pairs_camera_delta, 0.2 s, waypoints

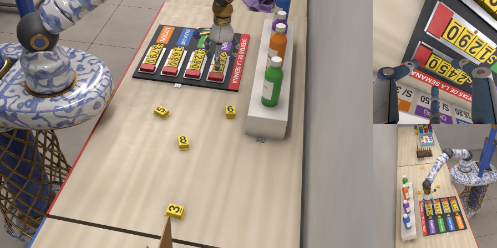R 119 -232 1533, 0 74 68, 22 -66 72, 75, tips 0 -45 148, 40 23 147, -39 23 147. Base. Camera 945, 0 -73 -68

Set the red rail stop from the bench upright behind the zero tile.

position x=-15 y=+22 z=-56 rotation rx=+0.5 ry=-0.5 rz=-0.6 grip=-1 thumb thumb_x=+0 thumb_y=+0 thumb_z=-1 index index_x=+0 index_y=+0 index_z=+0 | base forward=+0 left=+0 turn_left=+0.1
